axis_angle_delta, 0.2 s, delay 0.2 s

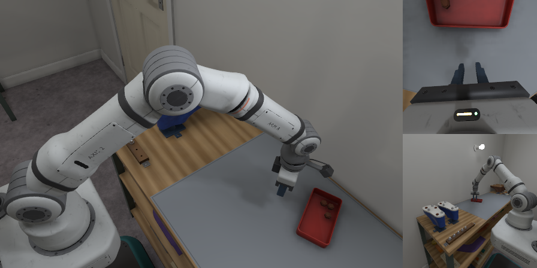R 632 -239 70, 1 -1 -100, -86 -51 0, 27. Base. Camera 148 -484 810, 40 55 -73, 82 -57 2

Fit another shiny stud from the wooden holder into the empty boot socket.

position: -5.3 8.9 0.8; rotation: 0.64 0.77 -0.02 0.4
base: 0.0 0.0 0.0
